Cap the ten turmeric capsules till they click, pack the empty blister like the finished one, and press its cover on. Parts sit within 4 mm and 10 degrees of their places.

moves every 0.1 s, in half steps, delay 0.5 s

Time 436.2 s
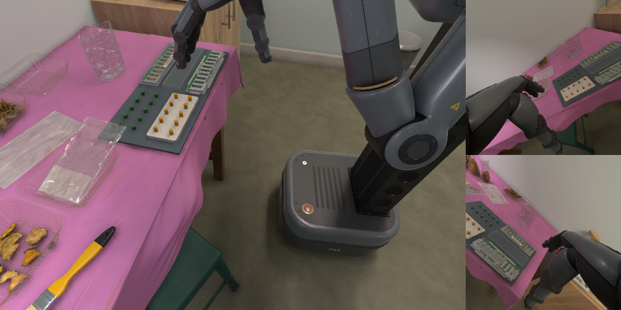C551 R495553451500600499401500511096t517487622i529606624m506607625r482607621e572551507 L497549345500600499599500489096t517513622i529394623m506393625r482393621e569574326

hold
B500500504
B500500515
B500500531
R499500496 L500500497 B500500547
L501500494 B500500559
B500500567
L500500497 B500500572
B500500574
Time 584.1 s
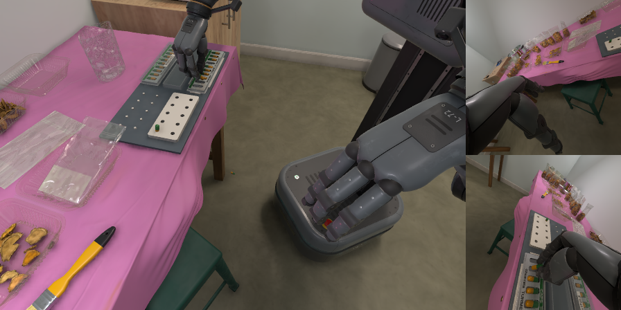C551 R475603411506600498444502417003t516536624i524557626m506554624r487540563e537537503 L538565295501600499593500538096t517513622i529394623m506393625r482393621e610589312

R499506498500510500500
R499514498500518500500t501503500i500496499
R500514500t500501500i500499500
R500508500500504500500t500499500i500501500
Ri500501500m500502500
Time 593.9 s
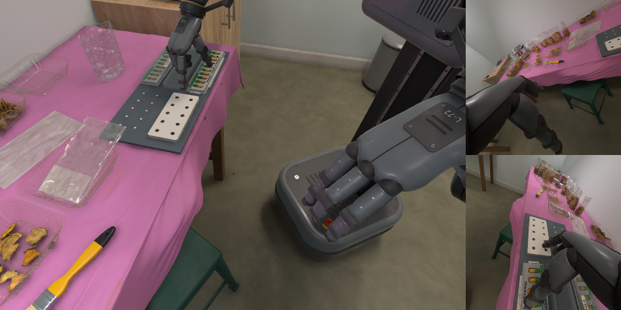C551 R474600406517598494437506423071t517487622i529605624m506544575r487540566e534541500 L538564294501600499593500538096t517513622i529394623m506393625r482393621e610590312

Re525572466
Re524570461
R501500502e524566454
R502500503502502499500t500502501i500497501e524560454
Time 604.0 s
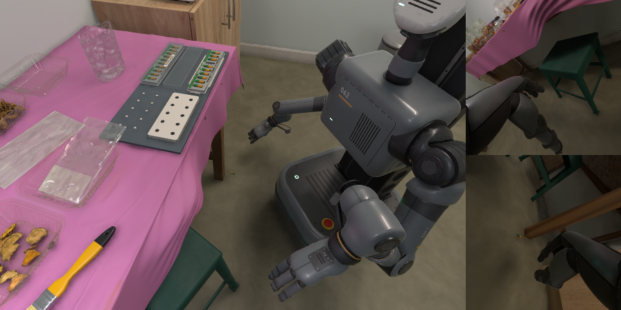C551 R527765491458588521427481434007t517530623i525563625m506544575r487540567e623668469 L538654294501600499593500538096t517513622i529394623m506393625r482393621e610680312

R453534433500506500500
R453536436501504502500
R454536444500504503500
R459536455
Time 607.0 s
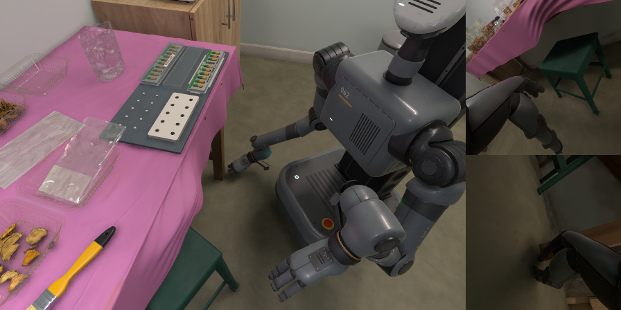C551 R501794459457587525423479440007t517530623i525563625m506544575r487540567e592685455 L538655294501600499593500538096t517513622i529394623m506393625r482393621e610680312

hold
Rt501500501
hold
hold
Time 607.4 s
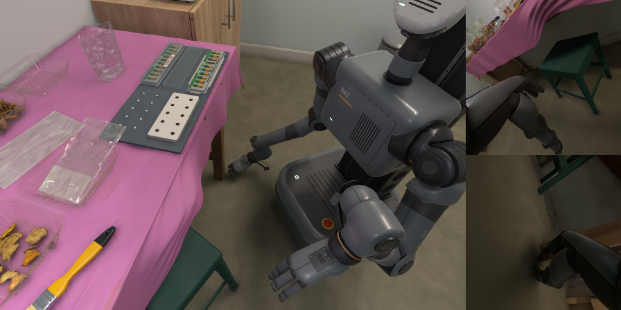C551 R501794459457587525423479440007t516530623i525563625m506544575r487540567e592685455 L538655294501600499593500538096t517513622i529394623m506393625r482393621e610680312

R501500502503500498500
R504500502505500497500
Rt500499500
R502500499503500500500
hold
Rt500506500i500495500
R500500500
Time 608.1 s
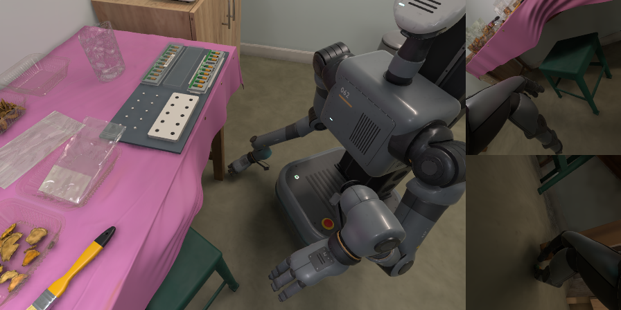C551 R501794459458587526422481440006t517531624i525563625m506544575r487540567e592685456 L538655294501600499593500538096t517513622i529394623m506393625r482393621e610680312

Rt500506500i500495500
Rt500506500i500495500
Rt500506500i500495500
Ri500494500
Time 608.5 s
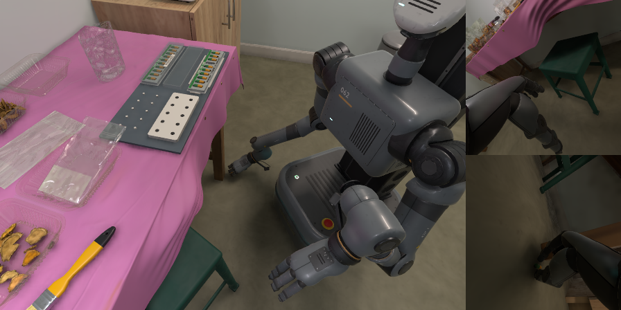C551 R501794459458586528422482440007t517530624i525563625m506544575r487540567e593685455 L538655294501600499593500538096t517513622i529394623m506393625r482393621e610680312

Rt501504498i500496498r500500499
Ri500496498m500500497r500500497
hold
R500502500t501505499i500495499m500500497r500500497
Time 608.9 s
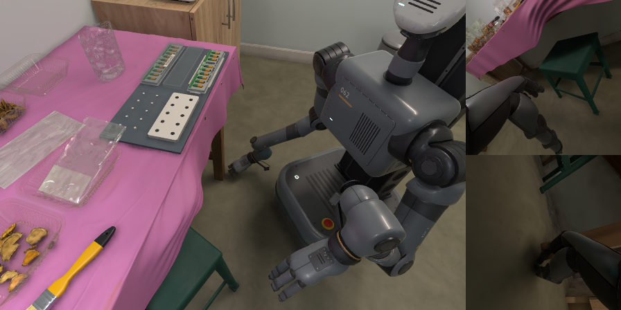C551 R501794459458586528422482440000t517538624i524557625m506544575r487540567e593685455 L538655294501600499593500538096t517513622i529394623m506393625r482393621e610680312

Rm500500497r500500497
hold
hold
hold
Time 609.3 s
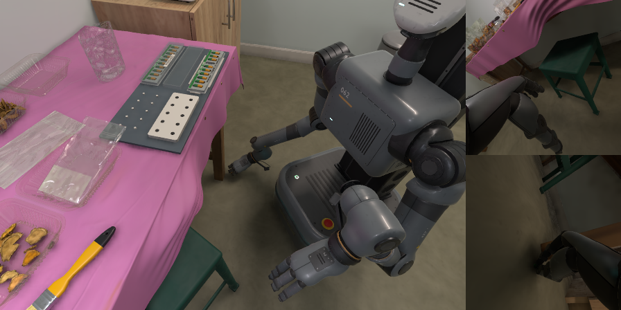C551 R501794459458586528422482440000t517540623i524555625m506544573r487540565e593685455 L538655294501600499593500538096t517513622i529394623m506393625r482393621e610680312

R506502498
R511502495t501503499i500496498r500501500
R519502489
R527504486
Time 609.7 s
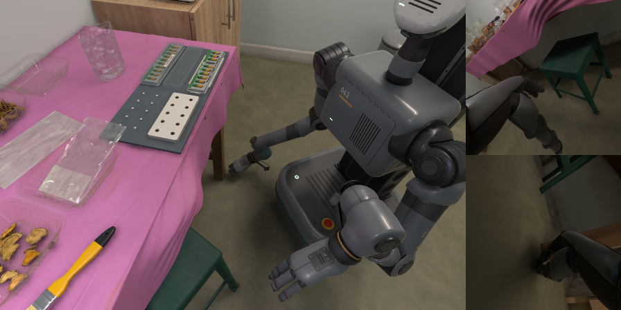C551 R501794459458586528422482440000t516541624i524555625m506544570r487540562e593685455 L538655294501600499593500538096t517513622i529394623m506393625r482393621e610680312

R529502485i500497499r500500501
R524500486t501501500i500499500m500500501e520494498
R520500491e516494506
R516500491e513496505
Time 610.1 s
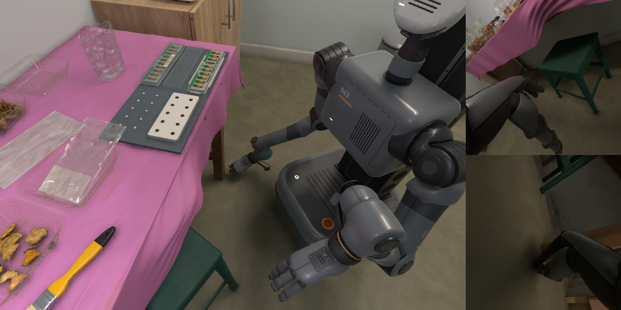C551 R502793459458586528422482440000t516541623i524555625m506544570r487541561e594685454 L538655294501600499593500538096t517513622i529394623m506393625r482393621e610680312

R508500494e508498501
R503500498e503498500
Rt500499500i500501500m500500501r500499501e500498500
Rt500493500i500506500m500500503r500499503
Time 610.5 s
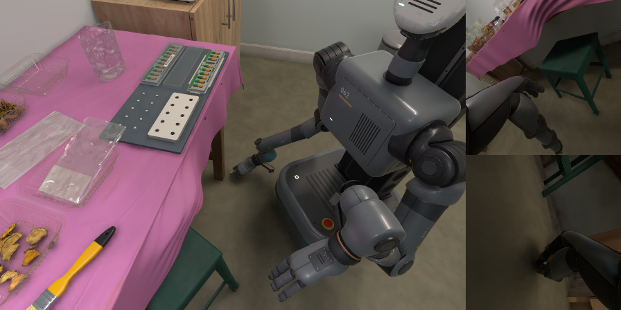C551 R508794455458586528422482440000t516542623i524553625m506544570r487541562e599684453 L538655294501600499593500538096t517513622i529394623m506393625r482393621e610680312

Rt501489500i501509500m500500504r500499504
hold
Rt500494500m500500502
Rt500497500
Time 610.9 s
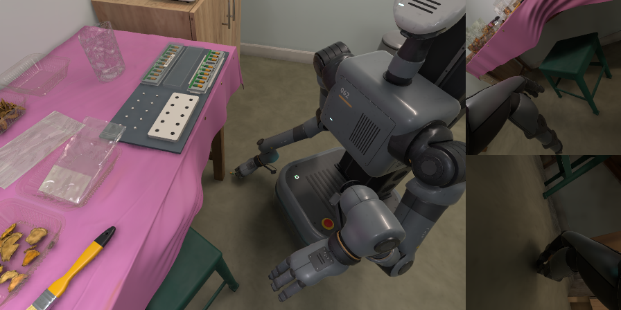C551 R510794454458587528422482440000t516542623i524553625m506544570r487541562e600683454 L538654294501600499593500538096t517513622i529394623m506393625r482393621e610680312

R500500500t500498500
Rt500498500
R500496500
R497488502499500498500t500498501
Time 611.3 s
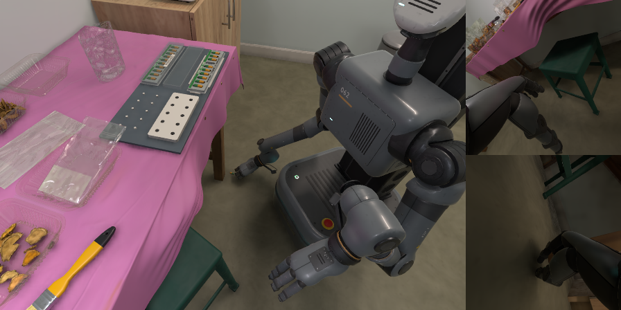C551 R510794454458587528422482440004t517532623i525562625m506544574r487540566e599683454 L538655294501600499593500538096t517513622i529394623m506393625r482393621e610680312

R490482502495500493500t500500501
R485476496490500490500
R497478495487500485500t500501500e435452665
R509482499484500477500e401438652
R506480501481500472500
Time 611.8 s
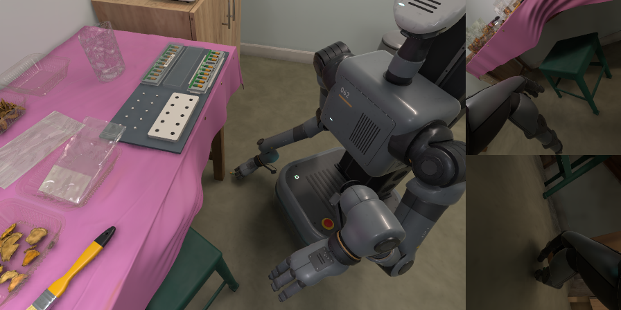C551 R510793454458587528422482440007t517530623i525562625m506544575r487540566e600683456 L538655294501600499593500538096t517513622i529394623m506393625r482393621e610680312

R501484504481500472500
R495486503483500475500
R494492502489500484500
hold
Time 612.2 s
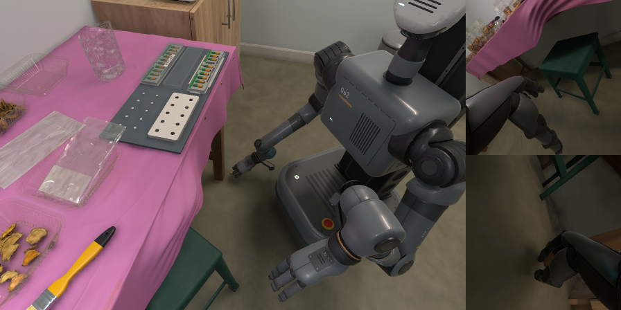C551 R509789454467592521421485441007t517530624i525562625m506544575r487540566e588674486 L538655295501600499593500538096t517513622i529394623m506393625r482393621e610680312

hold
hold
hold
hold
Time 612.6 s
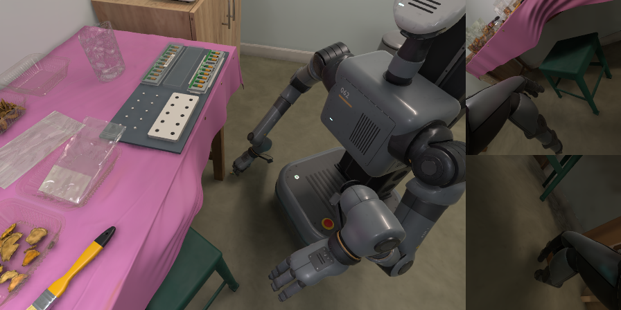C551 R510786455484598510418493443007t517530624i525562625m506544575r487540566e571665497 L538655294501600499593500538096t517513622i529394623m506393625r482393621e610680312

R499500498
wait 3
R499498498t500499500i500502501
Rt499490502i501513503
R500500500t500475502i503528503
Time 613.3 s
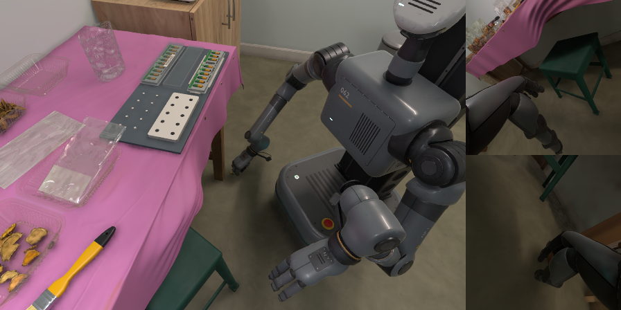C551 R510786455486599509418493443007t517530624i525562625m506544575r487540566e571664497 L538655294501600499593500538096t517513622i529394623m506393625r482393621e610680312

Rt500464499i503536499
Rt501467496i503529496
hold
hold
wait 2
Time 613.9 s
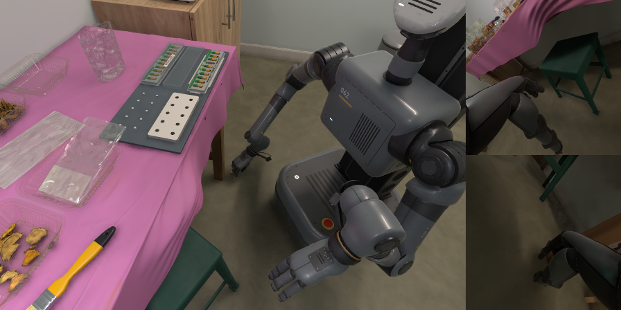C551 R510786454486599509418493443032t516514626i527583628m506544575r487540566e571664497 L538655294501600499593500538096t517513622i529394623m506393625r482393621e610680312

R500500500501500502500t500509502i500497501
R498500501t500514502i499492501
R497500502502500503500t500516498i499488501e497500500
R495500503t500512494i499488499
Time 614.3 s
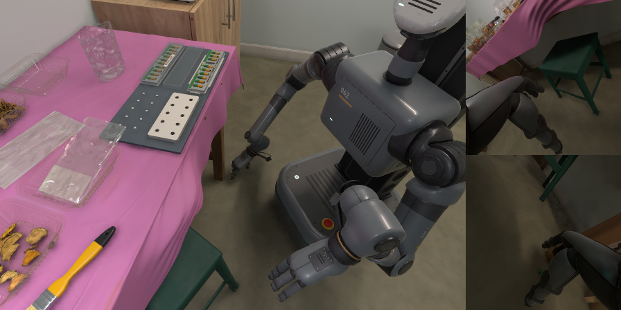C551 R510786454486599509418493443070t517488622i529605624m506544575r487540566e571664497 L538655294501600499593500538096t517513622i529394623m506393625r482393621e610680312

R494500502501500504500t500511488i499490494
R493500505502500506500t500512486i499488487
R496500505503500505500t500511490i499488486
R495500506503500505500t500510495i499490490
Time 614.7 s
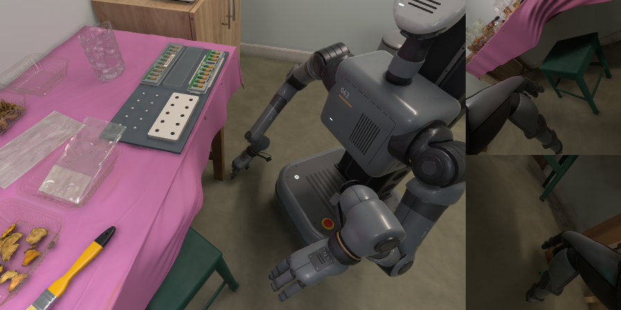C551 R509786455484598510418493443053t517501624i528596625m506544575r487540566e571665497 L538655294501600499593500538096t517513622i529394623m506393625r482393621e610680312

R495502503503500505500t500509498i499490495
R495504503503500505500t500505499i499491498
R492502503502500506500i500495500
R495502503502500506500i500495500
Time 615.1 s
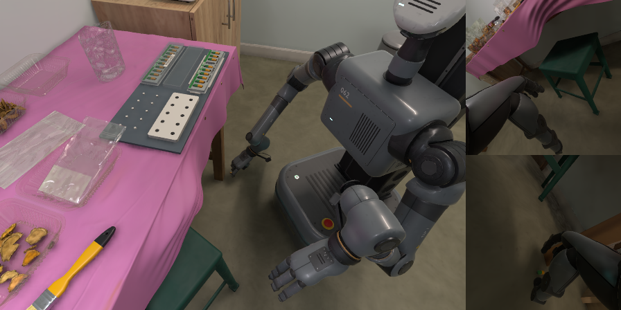C551 R508786456481598511419491443029t517516609i527580613m506544575r487540566e573666496 L538655294501600499593500538096t517513622i529394623m506393625r482393621e610680312

R495502506i500496500
R495504503502500503500t500501500
R492502503502500506500t500503500
R495502503502500506500t499500500
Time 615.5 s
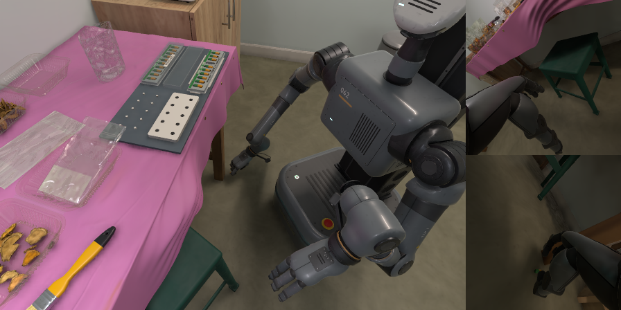C551 R507787456477597513419489442016t517523607i526569609m506544575r487540566e575668494 L538655294501600499593500538096t517513622i529394623m506393625r482393621e610680312

R495504503503500505500t500501500i500498500m500500498r500501499
R495506503503500505500i500500501m500499500r500501500
R495504506502500506500t500501500i500499500m500500499r500500499
R495504503502500506500t500502500i500501500m500500501r500500501
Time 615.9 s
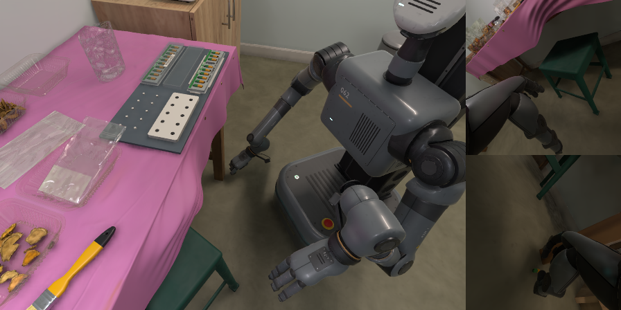C551 R505787457474595514420487442013t518525607i526565609m506544575r487540566e578670492 L538655294501600499593500538096t517513622i529394623m506393625r482393621e610680312

R495504503503500505500
Rr500500501
R500502503501500502500
R498502501501500502500
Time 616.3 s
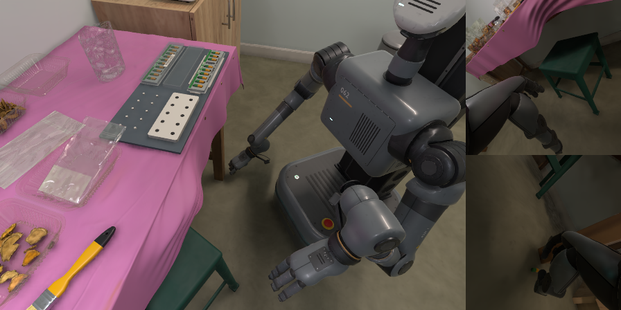C551 R504788458470594516420485442012t517526607i526564609m506543574r487541566e582672489 L538655294501600499593500538096t517513622i529394623m506393625r482393621e610680312

hold
hold
hold
hold
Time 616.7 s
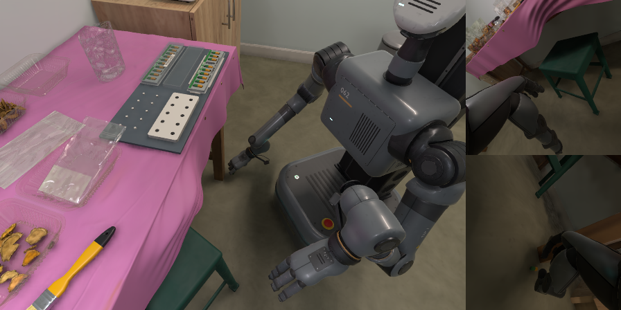C551 R503789459468593517421484441011t517527607i526565609m506544575r487540567e585674486 L538655294501600499593500538096t517513622i529394623m506393625r482393621e610680312

hold
R498502501i500499500
R494504502500496500500t500501500m500500498r500500498
R492506503499494498500m500500501r500499500
R491508504500494497500t500502500i500499500m500500499r500500499
R491508504500494497500m500500498r500500499
R492508503t500499500m500500501r500500501
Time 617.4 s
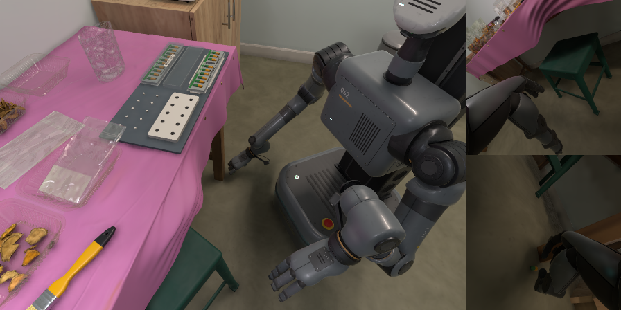C551 R503789459467593518421483441011t517527607i526565609m506544575r487540567e585675485 L538655294501600499593500538096t517513622i529394623m506393625r482393621e610680312

R496510501500496497500t500501500i500499500m500499500r500500499
R496510501500494497500m500500499
R494510502t500501500r500501498
R497510502500498500500m500500501r500500502
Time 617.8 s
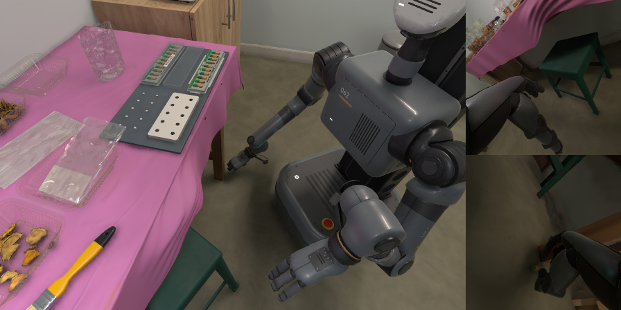C551 R501790460468593516423484438009t517529607i525564609m506544574r487540566e583676483 L538655294501600499593500538096t517513622i529394623m506393625r482393621e610680312

R497510502500498500500m500500502r500500502
R498512501
R499512498499498498500
R502510499
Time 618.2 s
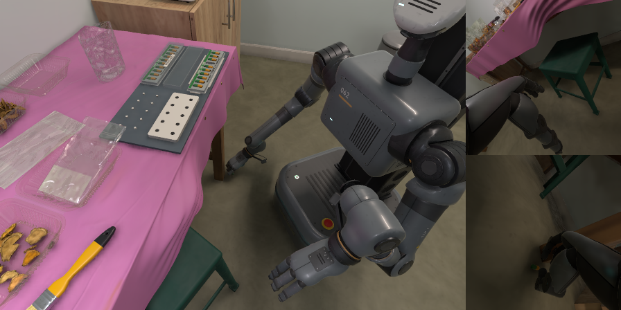C551 R500792460469594515425486435007t517529607i525563609m506544573r487540565e582678481 L538655294501600499593500538096t517513622i529394623m506393625r482393621e610680312

R501508502
R500506500
R500504500
R500504500
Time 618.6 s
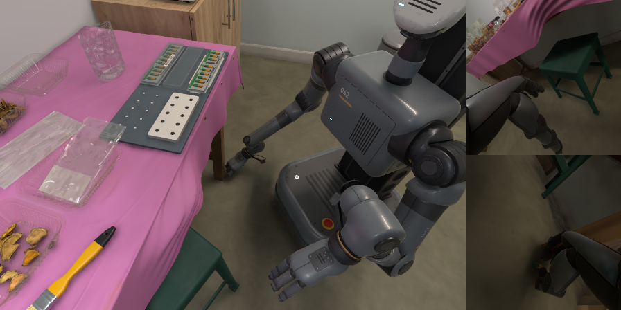C551 R499795460469594515426486434007t518530607i525563609m506544574r487540567e582680476 L538655294501600499593500538096t517513622i529394623m506393625r482393621e610680312

R500504500
hold
R500502500
R500504500
